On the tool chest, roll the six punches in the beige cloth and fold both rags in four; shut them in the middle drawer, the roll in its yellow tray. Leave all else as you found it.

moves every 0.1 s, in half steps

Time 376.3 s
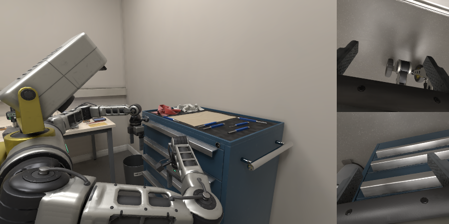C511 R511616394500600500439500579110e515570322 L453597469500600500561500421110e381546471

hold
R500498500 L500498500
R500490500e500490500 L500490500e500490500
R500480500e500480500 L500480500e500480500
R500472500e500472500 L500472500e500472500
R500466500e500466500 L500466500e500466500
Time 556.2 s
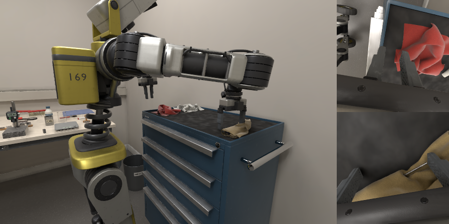C511 R570554423500600500592500538110e551496354 L469530504507600506582491556025e396483521

hold
hold
R500486500
R501472501e503482503
R503466503e503478503
R503470503
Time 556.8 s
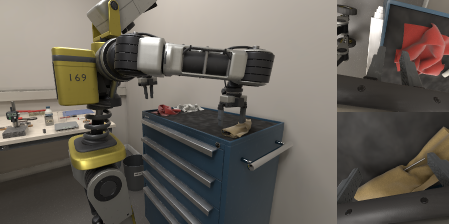C511 R570549424500600500593500538110e552493354 L469530504507600506582491556025e396483521

R501480501
hold
hold
hold
hold
hold
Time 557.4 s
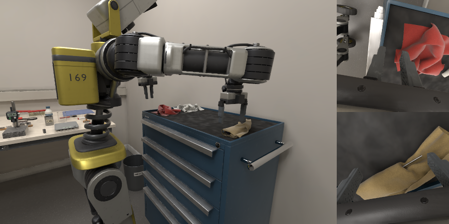C511 R570547424500600500593500538110e552492354 L469530504507600506582491556025e396483521

R521502510497494503460
R543502519497486506460
R550502523496484507460
R548502522496484507460
R548502522496484507460
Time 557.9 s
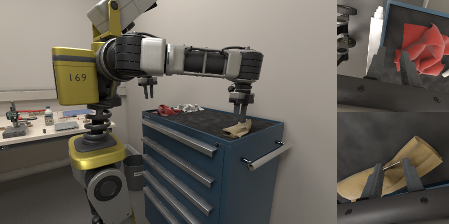C511 R582547429494600496587507549022e552492365 L469530504507600506582491556025e396483521

R546504522496486507480
R529512514
R509520506500496500500
R501524499
R500524497
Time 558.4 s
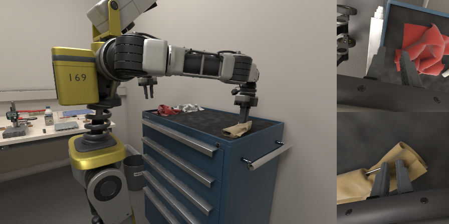C511 R587552431491599495584510554012e550493375 L469530504507600506582491556025e396483521

R500520500
R501514501
R500512500
R500512500
hold
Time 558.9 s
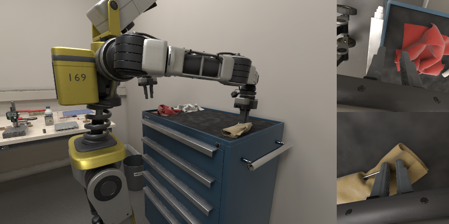C511 R587554431492600495584510554012e549494375 L469530504507600506582491556025e396483521

hold
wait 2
R497510497503500494510
R496510496507500490500
R496510496506500494500
R497508497
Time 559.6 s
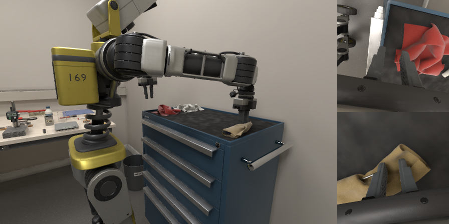C511 R586554431497600499584503554021e551494370 L469530504507600506582491556025e396483521

hold
hold
hold
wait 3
R496508496500500500511
R494508494
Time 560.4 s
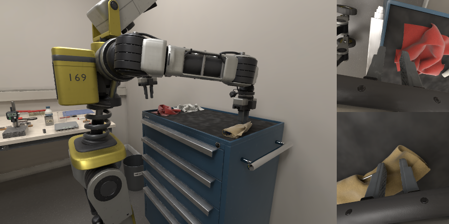C511 R586554431498600499584502554031e551494369 L469530504507600506582491556025e396483521

hold
R497508497
hold
hold
hold
hold
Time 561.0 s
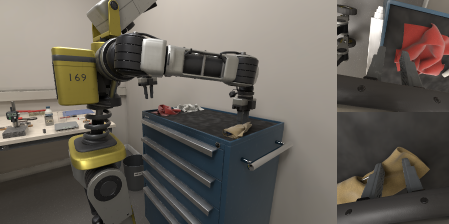C511 R586554431498600499584502554031e551495369 L469530504507600506582491556025e396483521

R499496499
R499480499
R499452499
R499430499
R499448499
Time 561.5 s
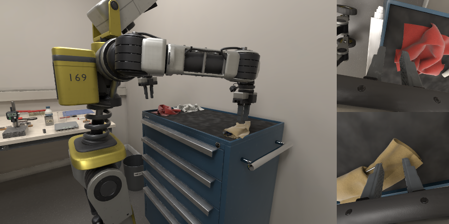C511 R586545430498600499584503554032e551490368 L469530504507600506582491556025e396483521

R499482499
hold
hold
hold
R474500472501498499468
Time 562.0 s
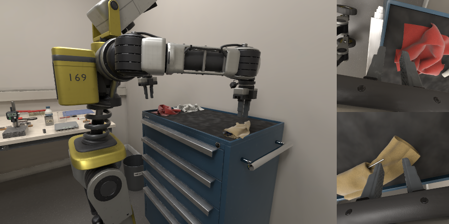C511 R585543430498600499584503554032e551489368 L469530504507600506582491556025e396483521

R447500443501494499500
R435500426501492499500
R435500429500492500500
R435500432500492500500
R434500430500492500500
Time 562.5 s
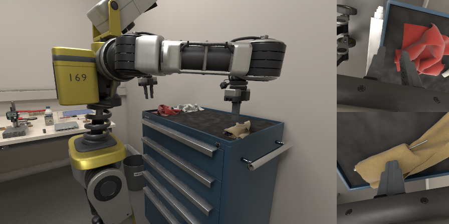C511 R568542411500600500580500560000e551490344 L469530505507600505582491556025e396483521

R432500429500492500500
R434504430500492500500
R438518437
R444532446
R463538467
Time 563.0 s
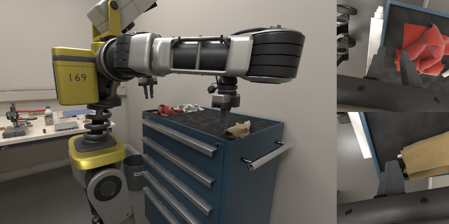C511 R552547395500600500578500563000e544491324 L469530504507600506582491556025e396483521

R486534489
R499532499
R501530501
R500520500
hold
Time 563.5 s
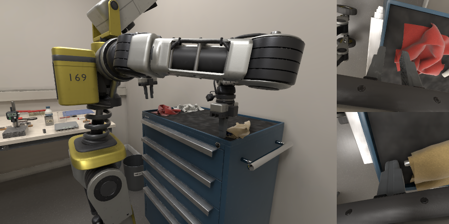C511 R551554394500600500578500563000e543494323 L469530504507600506582491556025e396483521

hold
hold
R503498503e503490503
R506500506e504492507
R507500507 L500500500
R507500507
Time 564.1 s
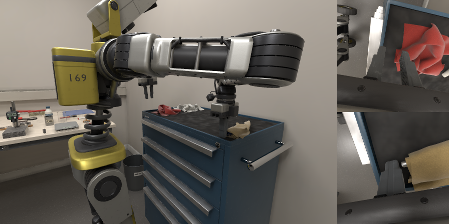C511 R552554395500600500578500563000e544493324 L469530504507600506582491556025e396483521

R507500507
R509500508
R509500508
R509500508
R509500508
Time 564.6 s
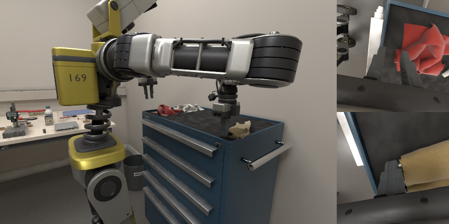C511 R554554397500600500578500563000e545493326 L469530504507600506582491556025e396483521

R509500508
R510500507
R510500507
R510500510
R509500508
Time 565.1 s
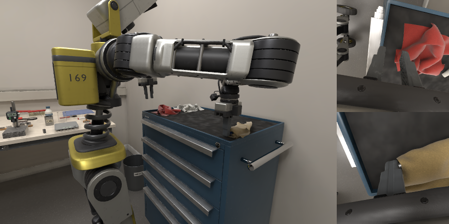C511 R557554399500600500578501563000e546493329 L469530504507600506582491556025e396483521

R506498506
hold
hold
hold
hold
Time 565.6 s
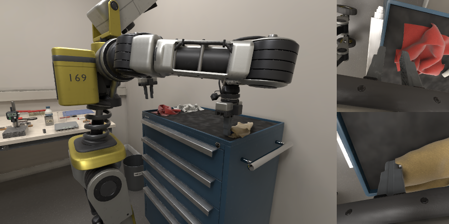C511 R557554400500600500578500563000e546493329 L469530504507600506582491556025e396483521

hold
hold
R493500493
R484492488
R483460492
R487432502500496500500
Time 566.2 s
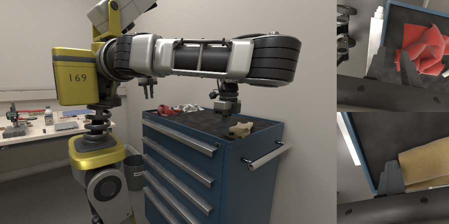C511 R555550399500600500578500563000e546492327 L469530504507600506582491556025e396483521

R500448514500486500500
R515480522500474500500
R523496525500468500500
R524496524500466500500
R522496524500466500500
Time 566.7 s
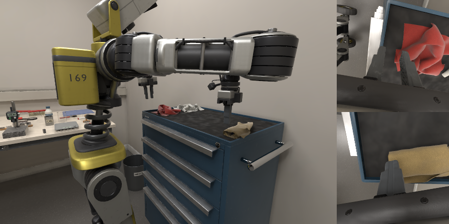C511 R558543404500600500561500579000e548490332 L469530504507600506582491556025e396483521

R522496524500468500500
R523496525500468500500
R523496525500466500500
R522498524500466500500
R522496524500468500500
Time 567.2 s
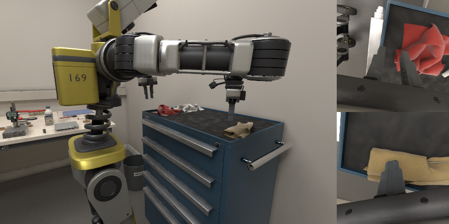C511 R564542410500600500533500594000e550490340 L469530504507600506582491556025e396483521

R523496525501468499500
R523496525501468499500
R522498521500466500500
R520500517500466500500
R521500512500466500500
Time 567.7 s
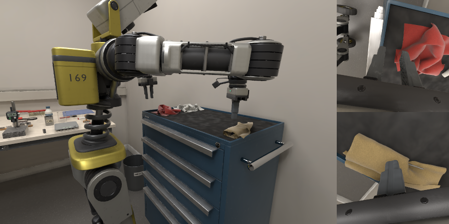C511 R570541416500600500503500600000e551490347 L469530504507600506582491556025e396483521

R521500512500466500500
R521500512500466500500
R520500514501466499500
R520500514501466499500
R520500514500464500500e502492521
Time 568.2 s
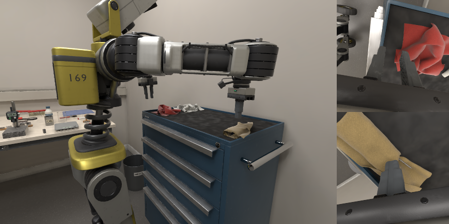C511 R576541420500600500471500596000e552490352 L469530504507600506582491556025e396483521

R520500514500464500500
R520500514500466500500
R521502512500466500500
R521500512501468499500
R511500508500480497500
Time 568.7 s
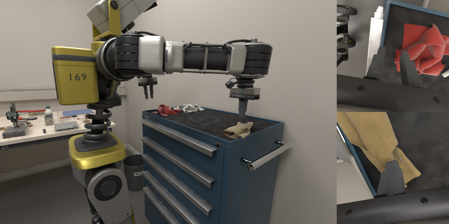C511 R582541423499600500442499581000e552489357 L469530504507600506582491556025e396483521

R503500503
R500500500500500500500
hold
R503502503500498500526
R507516518503486497500
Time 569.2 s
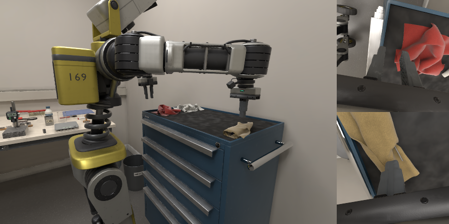C511 R582541424500600500439500579000e552489358 L469530504507600506582491556025e396483521

R515532537504474493500
R518542545504470493500
R518540542504470493500
R512528525503482494500
R503518508
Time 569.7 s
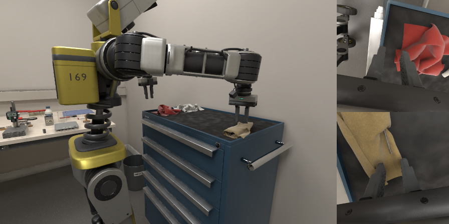C511 R586551433505600504422501563026e551493367 L469530504507600506582491556025e396483521

R501512501
R500514500
R500514500
R500514500
R500508500
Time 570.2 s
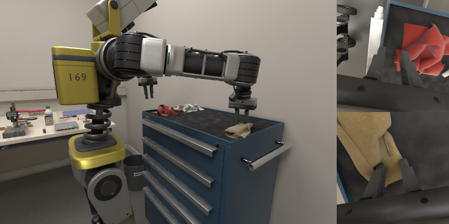C511 R586554434506600504422502563026e551494367 L469530504507600506582491556025e396483521

hold
hold
hold
R500502500500498500497
hold
R500502500500500500497
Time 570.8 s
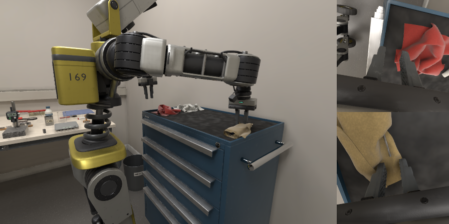C511 R586554434506600504422502562023e551494367 L469530504507600506582491556025e396483521

hold
R499502499501500501497
hold
R500502500500500500497
hold
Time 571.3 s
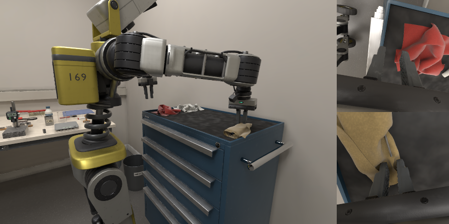C511 R586554434506600505422502562015e551494366 L469530504507600506582491556025e396483521

R500502500499500501497
hold
R500502500500500500497
hold
R500502500500500500497
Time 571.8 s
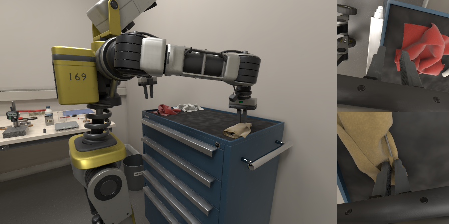C511 R586554434506600504422502562008e551494367 L469530504507600506582491556025e396483521

hold
hold
hold
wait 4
R500498500
R500492500
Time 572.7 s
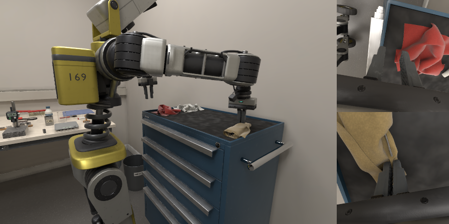C511 R586553434506600504422502562004e551494367 L469530504507600506582491556025e396483521

R501488501
R501484501
R501484501
R501484501
hold
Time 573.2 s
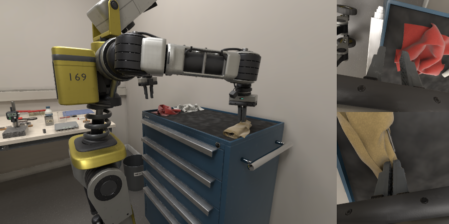C511 R586550434506600504422502562004e551492367 L469530504507600506582491556025e396483521

hold
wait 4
R501504499
R503508497
R504512496
R504512496
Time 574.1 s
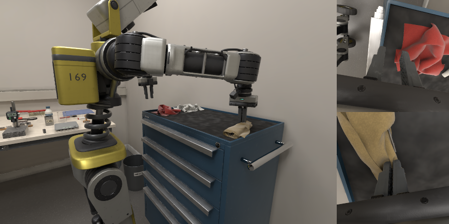C511 R587551433506600504422502562004e551493367 L469530504507600506582491556025e396483521

R506512494
R504512496
R503508497
hold
hold
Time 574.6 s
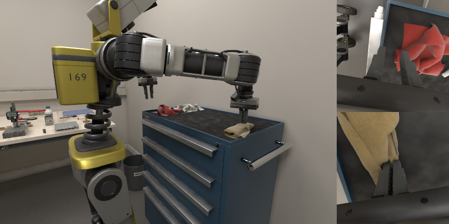C511 R588553433506600504422502562004e551494367 L469530504507600506582491556025e396483521

hold
hold
hold
R500500500500500500510
hold
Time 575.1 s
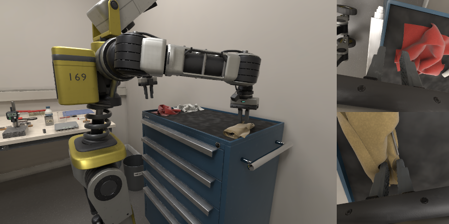C511 R588553433506600504422502562014e551494367 L469530504507600506582491556025e396483521

hold
R500486500
R500462500
R500460500501510501500
R497478500501524501500
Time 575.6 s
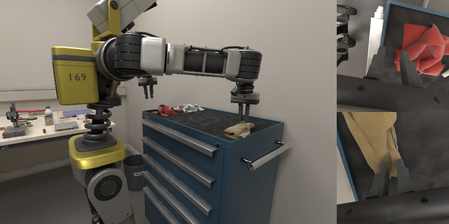C511 R588547433505600504425501566014e551491366 L469530504507600506582491556025e396483521

R497496500499532501500
R497500500499536501500
R497500500500536503500
R497498500501534501500
R497498500501534501500
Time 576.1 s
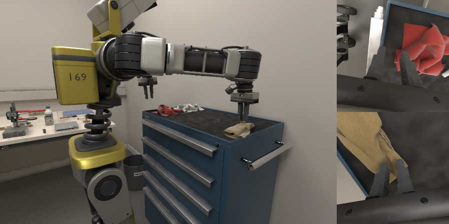C511 R587547433505600503451500587014e551491367 L469530504507600506582491556025e396483521

R497500500501536501500
R497500500500536503500
R496500499499534501500
R494498500499534501500
R497498500501534501500
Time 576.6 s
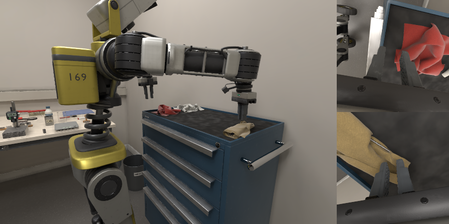C511 R586546432504600501482500598014e551491367 L469530504507600506582491556025e396483521

R497498500501534501500
R497500500500534503500
R496500501500536503500
R497500500500536500500
R496500499500534500500
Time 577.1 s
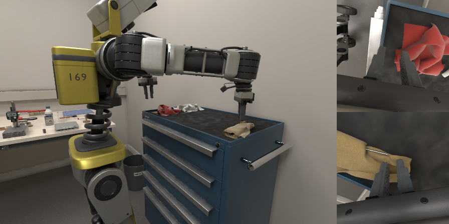C511 R585546433503600500515499599014e551491368 L469530504507600506582491556025e396483521

R496498499500534503500
R497498500500534503500
R497500500500534500500
R497500500500536500500
R497498500501536501500
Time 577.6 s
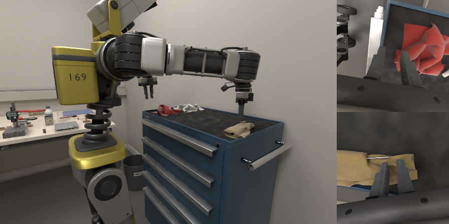C511 R584546432502600500547499588014e551492368 L469530504507600506582491556025e396483521

R497498500501534501500
R497500500500534503500
R497500500500534503500
R496498501501534501500
R497498500500526500500
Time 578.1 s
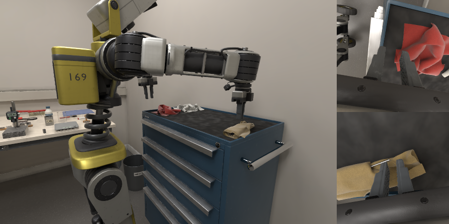C511 R583545433500600500572500569014e551492368 L469530504507600506582491556025e396483521

R499500499
R500500500500502500500
R500500500
R500500500500500500496
R504506501497496503500
R511512503494492506500
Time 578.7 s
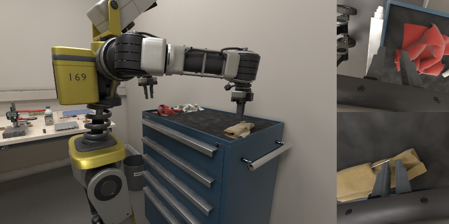C511 R584546433499600499573501568009e551492369 L469530504507600506582491556025e396483521

R513518504494490506500
R514518505494488506500
R511518503496492504500
R504516501497496503500
R500516500
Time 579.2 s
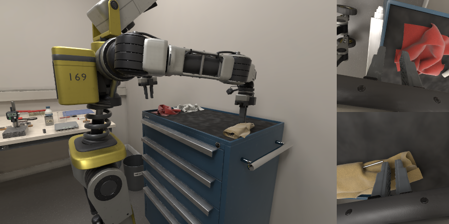C511 R586551433495600495568508573009e549493376 L469530504507600506582491556025e396483521

R500518500
R500516500
R500512500
R500508500
R500508500
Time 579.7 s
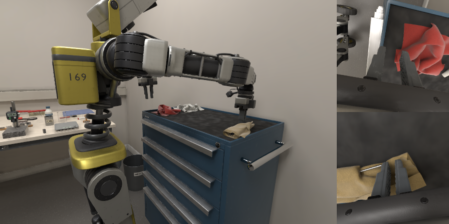C511 R586554433495600495568507573009e549495377 L469530504507600506582491556025e396483521

R500510500
R501510499
R501512499
hold
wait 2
R499512496501500499511
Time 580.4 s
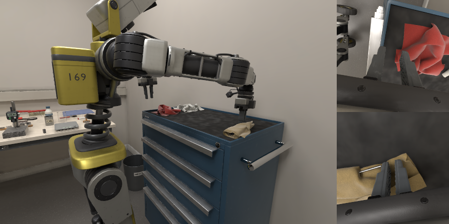C511 R586554433495600495567507573010e549495377 L469530504507600506582491556025e396483521

R496510493503500497500
hold
hold
hold
hold
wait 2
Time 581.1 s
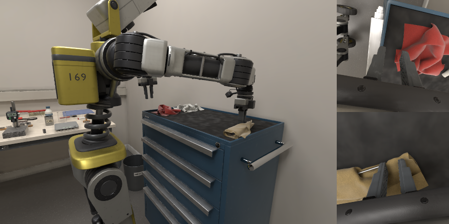C511 R586554433497600497568504574019e550495374 L469530504507600506582491556025e396483521

R497512494500500500511
R494512492
hold
hold
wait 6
R497510492499500501512
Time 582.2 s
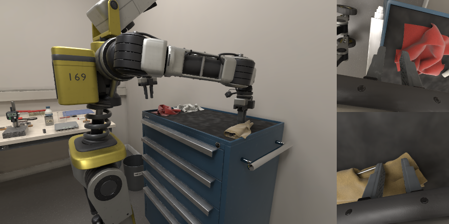C511 R585554433498600498568503574029e550495372 L469530504507600506582491556025e396483521

R496510490
hold
R497510494
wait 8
R499506496
R499502496
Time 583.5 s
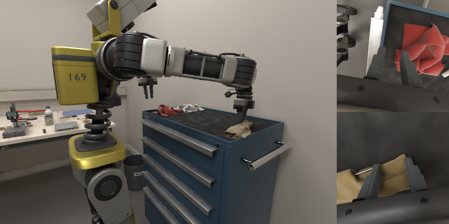C511 R585554432497600498568503574040e550495371 L469530504507600506582491556025e396483521

R498502493
R496502490
R494504489
R494504489
R494502492
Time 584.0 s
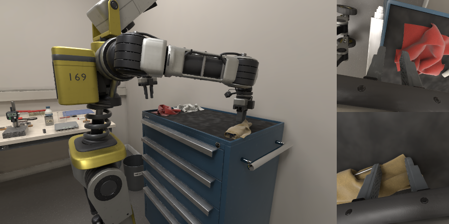C511 R584554430497600498568504574040e551495368 L469530504507600506582491556025e396483521

R496502490
R496504490
R494504492
R496502493
hold
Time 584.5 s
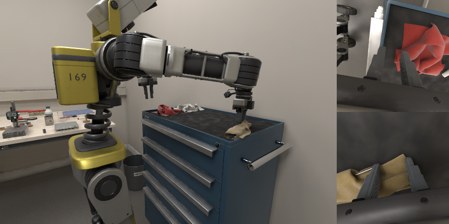C511 R583554428497600498568504574040e551496366 L469530504507600506582491556025e396483521

hold
hold
hold
R501484501
R503466503499502499500
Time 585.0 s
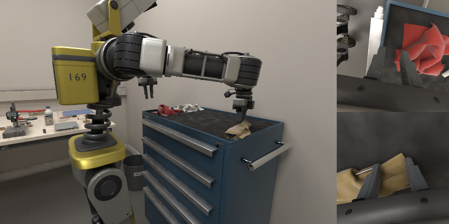C511 R583553428497600497568504574041e551495366 L469530504507600506582491556025e396483521

R504470504500516500500
R503484503500530500500
R503494500500536500500
R503494500500536497500
R501496499500536497500
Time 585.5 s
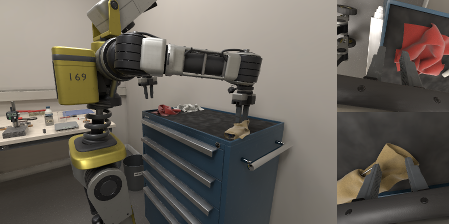C511 R583548428497600498584504554041e551493366 L469530504507600506582491556025e396483521

R501496499501534499500
R503496497500536500500
R504494499500536500500
R503494500501536499500
R501494499500536497500
